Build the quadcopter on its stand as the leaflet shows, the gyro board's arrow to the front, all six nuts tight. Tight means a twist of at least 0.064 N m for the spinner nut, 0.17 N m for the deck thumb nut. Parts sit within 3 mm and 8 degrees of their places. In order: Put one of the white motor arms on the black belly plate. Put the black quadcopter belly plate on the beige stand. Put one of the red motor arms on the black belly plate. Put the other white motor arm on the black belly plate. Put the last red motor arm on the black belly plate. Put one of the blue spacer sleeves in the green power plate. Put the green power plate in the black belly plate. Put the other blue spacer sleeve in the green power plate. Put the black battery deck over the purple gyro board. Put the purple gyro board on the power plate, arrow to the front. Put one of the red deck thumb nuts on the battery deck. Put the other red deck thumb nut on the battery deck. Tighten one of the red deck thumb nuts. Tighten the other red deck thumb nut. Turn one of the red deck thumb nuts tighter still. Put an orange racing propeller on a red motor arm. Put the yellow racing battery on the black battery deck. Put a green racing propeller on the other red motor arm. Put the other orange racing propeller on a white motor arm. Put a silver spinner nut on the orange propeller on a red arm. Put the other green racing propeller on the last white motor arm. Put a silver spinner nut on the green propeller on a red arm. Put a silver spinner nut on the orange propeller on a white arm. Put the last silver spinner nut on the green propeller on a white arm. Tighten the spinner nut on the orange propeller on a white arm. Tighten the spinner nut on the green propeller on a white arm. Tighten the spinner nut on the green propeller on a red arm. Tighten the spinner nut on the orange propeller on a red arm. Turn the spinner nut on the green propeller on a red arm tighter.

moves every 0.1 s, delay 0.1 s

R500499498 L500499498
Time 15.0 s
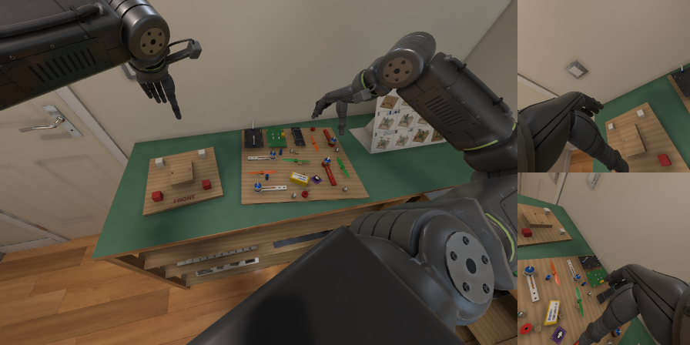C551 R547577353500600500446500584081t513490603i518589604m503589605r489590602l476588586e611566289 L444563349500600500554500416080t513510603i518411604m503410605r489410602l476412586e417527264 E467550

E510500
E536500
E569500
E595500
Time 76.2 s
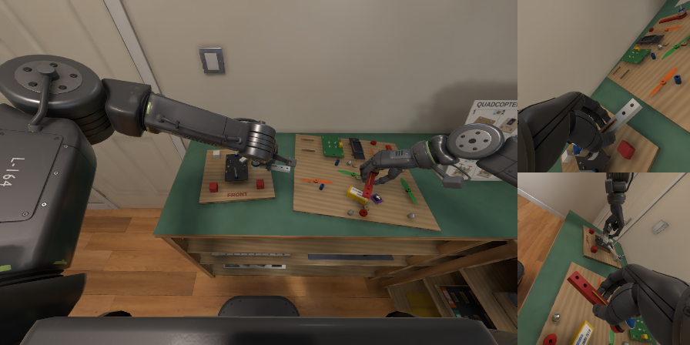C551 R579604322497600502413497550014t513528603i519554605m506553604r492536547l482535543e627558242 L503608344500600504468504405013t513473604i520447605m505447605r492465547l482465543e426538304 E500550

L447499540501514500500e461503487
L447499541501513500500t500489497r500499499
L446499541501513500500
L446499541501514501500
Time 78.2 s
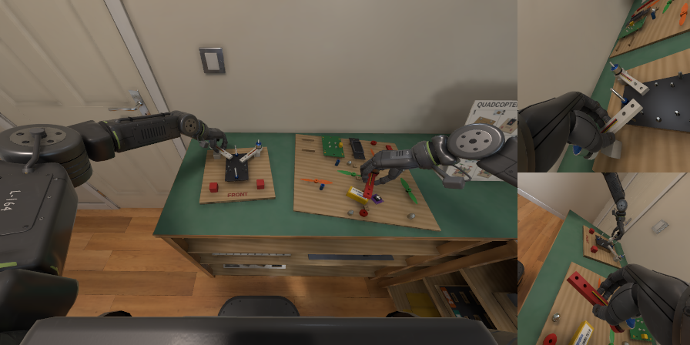C551 R579604322497600502413497550014t513527604i519554605m506553604r492536547l482535543e627558242 L459627380500600505433503426014t513474604i520447605m505447605r492464547l482465543e408560299 E500550

L499501498
hold
hold
hold
hold
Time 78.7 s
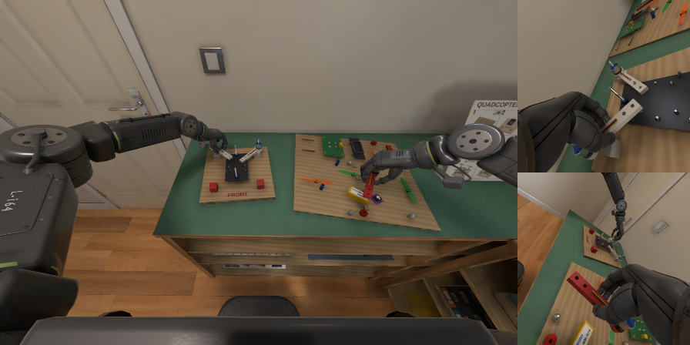C551 R579604322497600502413497550014t513527604i519554605m506553604r492536547l482535543e627558242 L459627379500600505433503426014t513474604i520447605m505447605r492464547l482465543e408560299 E500550

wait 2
L501500498500498500500
L501501498500497500500
L501502498500496500500
L500502498
L500503498
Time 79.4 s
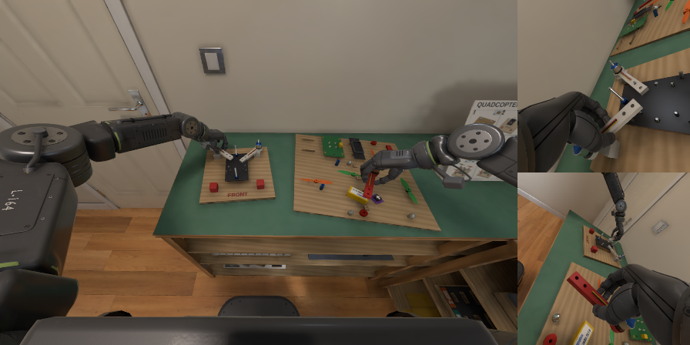C551 R579604322497600502413497550014t513527604i519554605m506553604r492536547l482535543e627558242 L459628379499600505436503423014t513474604i520447605m505447605r492464547l482465543e409559300 E500550

L500502499501502500500
L499501499501504500500
L499500499500506500500
L499500498500506500500
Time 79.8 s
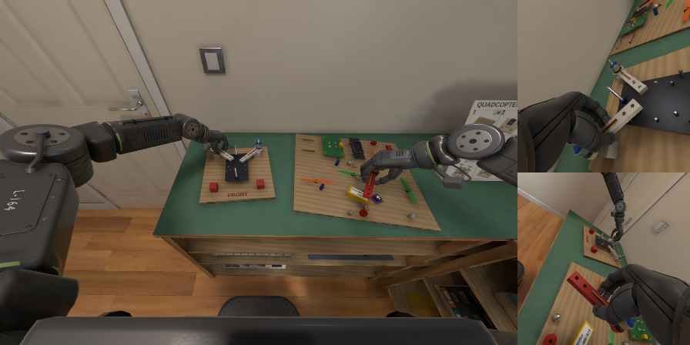C551 R579604322497600502413497550014t513527604i519554605m506553604r492536547l482535543e627558242 L460629379499600505434504425014t513474604i520447605m505447605r492464547l482465543e409561300 E500550

L499500498500503500500
L499500498500498500500
L499500498500494500500
L500499499500492500500
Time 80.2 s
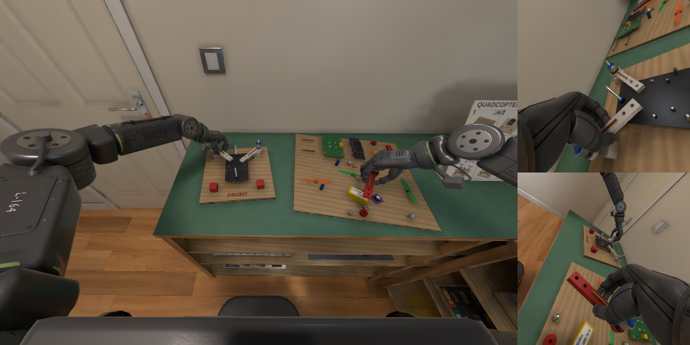C551 R579604322497600502413497550014t513527604i519554605m506553604r492536547l482535543e628558242 L459629379499600505433503426013t513474604i520447605m505447605r492464547l482465543e409561299 E500550

L500500499
L500502499500500500500
L499504499501504500500
L499505499
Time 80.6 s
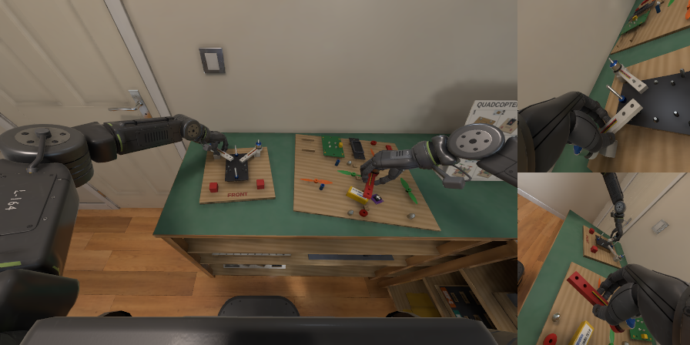C551 R579604322497600502413497550014t513527604i519554605m506553604r492536547l482535543e627558242 L460630379499600505435503424014t512474604i519447605m505447605r492464547l482465543e409561300 E500550

L499505499
L499504498500500500500
L500504498
L499505498
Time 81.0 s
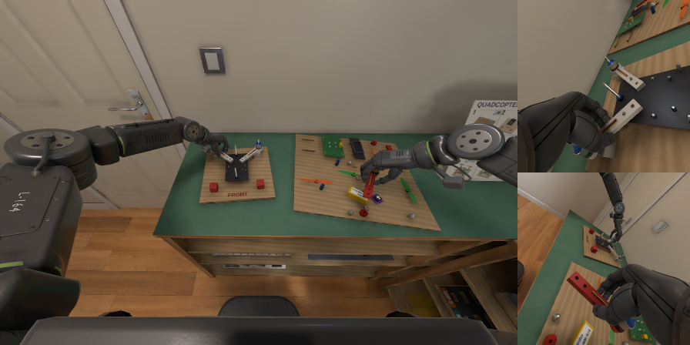C551 R579604322497600502413497550014t513527604i519554605m506553604r492536547l482535543e627558242 L459632379499600505434503425014t512474604i519447605m505447605r492464547l482465543e409562300 E500550

hold
L499502499
hold
hold
Lt501492498i500504499m500505498
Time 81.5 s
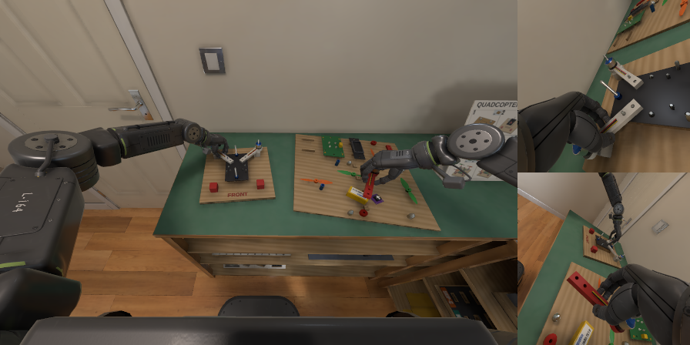C551 R579604322497600502413497550014t513527604i519554605m506553604r492536547l482535543e627558242 L459633379499600505434503425014t512474604i520447605m505447605r492464547l482465543e409563300 E500550

Lt500497499i500501499m500502499
Lt500501500i500499500m500499500
Lt500501500i500498500m500498500
Lt500502500i500498500m500498500
Lt500502500i500497500m500497500
Lt500504500i500496500m500496500
hold
Lt500502500i500496501
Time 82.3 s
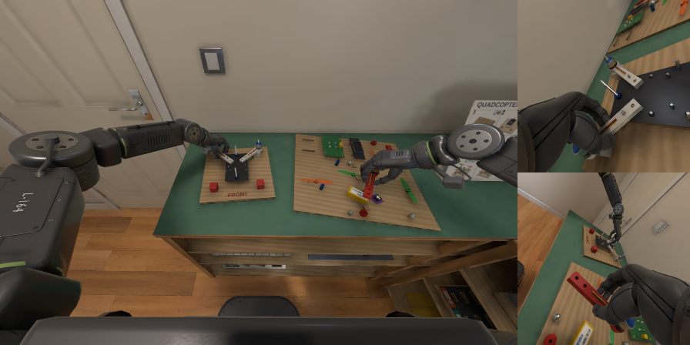C551 R579604322497600502413497550014t513527604i519554605m506553604r492536547l482535543e627558242 L459633379499600505434503425022t512478604i520444605m505443605r492464547l482465543e409563300 E500550

hold
R498499499500501500500 L500498499i500499500
R493499501500504500500 L499490499e501491501
R486500503500508500500 L499479498r500500501l500500501e498487500
R475500507500513500500e500499505 L499463497t500501500r500501503e495478497
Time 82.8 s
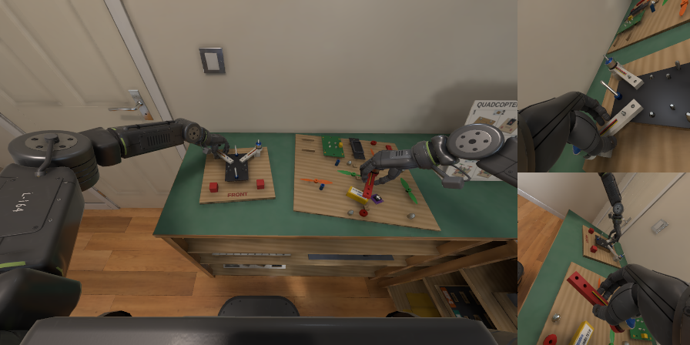C551 R578604322497600502415497552014t513527604i519554605m506553604r492536547l482535543e627558243 L459631379499600505434504425025t512479604i520441605m506442605r492464547l482465543e409561300 E500550

R467500509500518499500 L497450495r500503504l500502504
R461500511500521499500 L491445486499499500500m500499500r500502505l500501503
R458500512500523499500 L483447475499498500500r500501503l501502503
R456501512501524499500 L473460462499497499500r500500502l501501503
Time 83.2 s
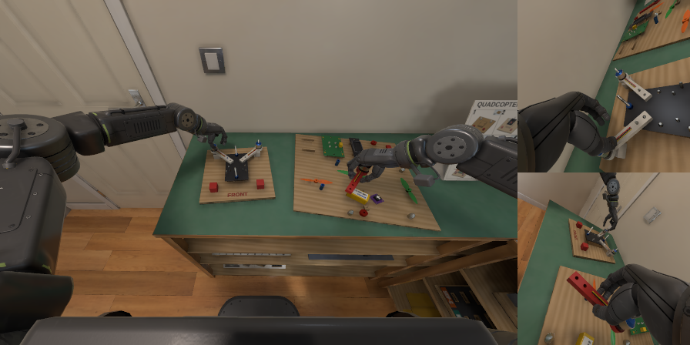C551 R566605327499600501430498571014t513527604i519554605m506553604r492536547l482535543e626557250 L457613376499600505435503424026t512480604i520441605m506441605r492466552l482467547e403550295 E500550

R456501512501524499500 L466474452499496499500r500500502l501501503e458480462
R456500512501524499500 L462487446498495499500e457486456
R457500513501524500500 L461493443497495500500r500500502
R457500513502524500500 L461496443497495500500
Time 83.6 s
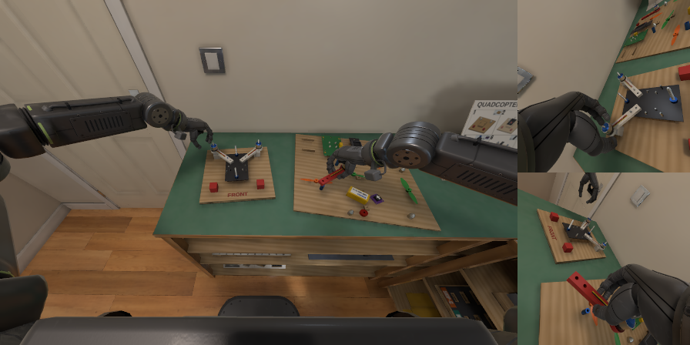C551 R553605331501600501450499587014t513527604i519554605m506553604r492536547l482535543e621556264 L447606361500600505439504421027t512480604i520441605m506441605r492467554l482468549e388545280 E500550

R457500513502524500500 L461497443497495500500r500500501
R457500513501524499500e465496553 L461497443497495499500
R458501513500524499500e458490553 L461497442497495499500
R458501512500524499500e452482551 L462497443497495499500
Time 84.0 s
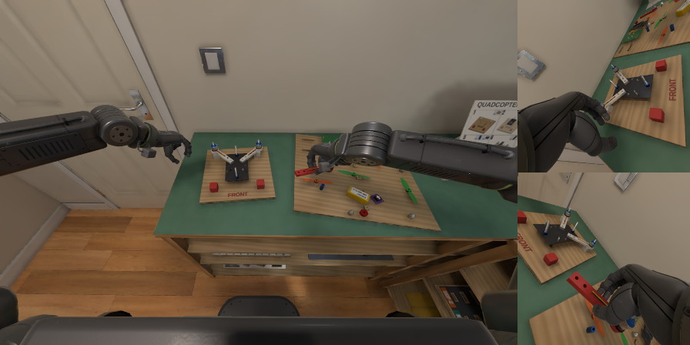C551 R538606336501600502477499597014t513527604i519554605m506553604r492536547l482535543e610555282 L433605342500600503444502417027t512480604i520441605m506441605r492467555l482468550e375549259 E500550

R458500512501524499500e445476548 L464497446498496500500
R458500512501524499500e442473543 L471497456498497500500
R459501513501524499500e436473538 L479498467498497500500
R460501514500524499500e433470531 L488499481
